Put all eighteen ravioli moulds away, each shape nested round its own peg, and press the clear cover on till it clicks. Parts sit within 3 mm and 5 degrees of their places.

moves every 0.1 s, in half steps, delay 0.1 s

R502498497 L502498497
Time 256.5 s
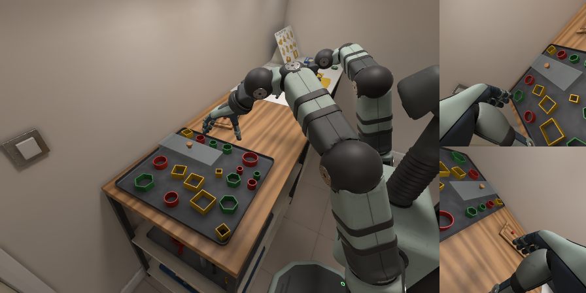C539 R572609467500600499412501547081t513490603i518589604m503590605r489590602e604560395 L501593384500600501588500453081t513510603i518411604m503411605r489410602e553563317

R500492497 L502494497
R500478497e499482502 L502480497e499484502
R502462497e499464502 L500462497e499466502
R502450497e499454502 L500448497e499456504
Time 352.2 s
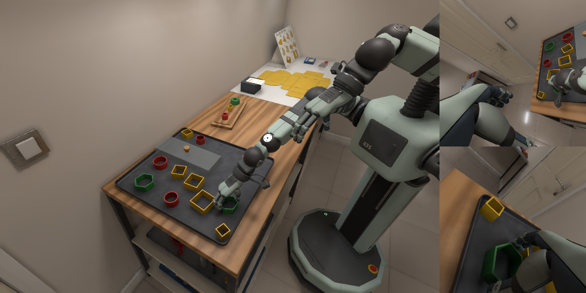C539 R506666375500600500410500457061t513502605i520575605m505575605r492534555e583587424 L556578365500600501594500534081t513510603i518411604m503411605r489410602e642548359

Rt500499500i500495500m500495500
R502498501t500502500i500499500m500499500
Rt500508500i500498500m500499499r500500499
R502496501t501514500i499497500m500497499r500500497
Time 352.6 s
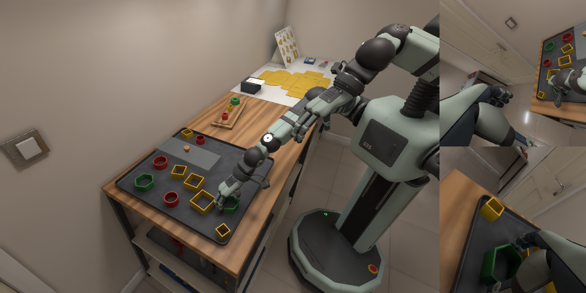C539 R506666375500600500410500457058t513501605i520572605m505572606r492534555e583587423 L556578365500600501594500534081t513510603i518411604m503411605r489410602e642548359

R503480502i499495500
R503460502t501512500i499493500m500493500
R503442502r500500498
R504434505500502500500t500512500i500493500r500500498
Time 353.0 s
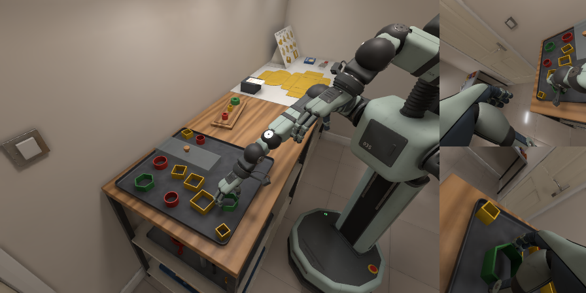C539 R506659376500600500410500457056t513504605i520573605m505573606r492534552e585583424 L556578365500600501594500534081t513510603i518411604m503411605r489410602e642548359

R504432524500508500500m500494499r500500498
R506438548500514500500
R508454577500518500500r500500498
R511474600500522500500
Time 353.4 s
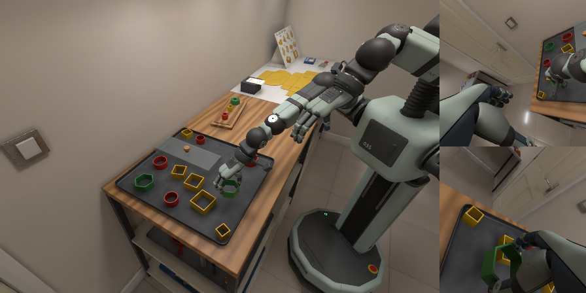C539 R507647384500600500406500465056t513504605i520572605m505572605r492534550e589572429 L556578364500600501594500534081t513510603i518411604m503411605r489410602e642548359

R512488611500522500500
R512496611500522500500r500501498
R511498610500522500500
R511500610501522498500
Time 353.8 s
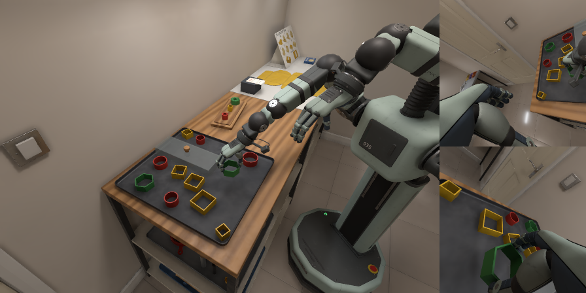C539 R509645407500600500402500481056t513504605i520572605m505572605r492535548e592563439 L556578365500600501594500534081t513510603i518411604m503411605r489410602e642548359

R511498610501522498500
R512498611500520500500r500501499
R512498611500520500500
R512498611500522500500
